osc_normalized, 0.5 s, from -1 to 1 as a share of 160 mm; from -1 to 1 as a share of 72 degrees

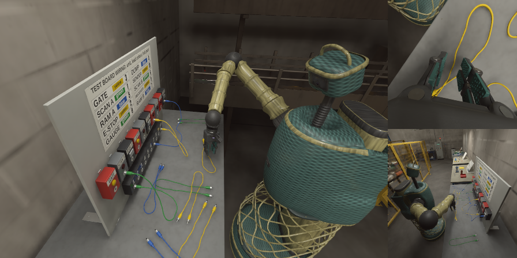R 506 -125 56, 0 0 -100, 91 42 0, 34. Base. Camera 539 746 831, 6 -81 -58, -100 -10 2

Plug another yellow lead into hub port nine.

[0.027, 0.019, -0.122, 0.000, -0.001, 0.072, 0.69, 0.000, 0.000, 0.000]
